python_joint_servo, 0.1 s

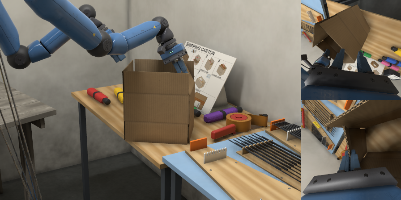R joints -7 42 58 -30 -90 -33, 711 -249 269, 21 -47 -86, -55 67 -50, 7. L joints -20 15 111 15 -93 17, 554 -21 321, 41 -43 -81, 23 90 -36, 40. Torso joints 781. Base. Camera -557 -1566 821, 60 72 -34, 77 -64 0
right.servo_j([-0.120, 0.736, 1.007, -0.516, -1.573, -0.572])
right.gripper.move(0.007)
left.servo_j([-0.355, 0.267, 1.931, 0.261, -1.618, 0.300])
left.gripper.move(0.040)
torso.move(0.781)
base.move(0.000, 0.000, 0.000)

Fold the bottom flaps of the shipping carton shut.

right.servo_j([-0.117, 0.734, 1.000, -0.512, -1.558, -0.569])
right.gripper.move(0.000)
left.servo_j([-0.342, 0.158, 1.995, 0.308, -1.482, 0.025])
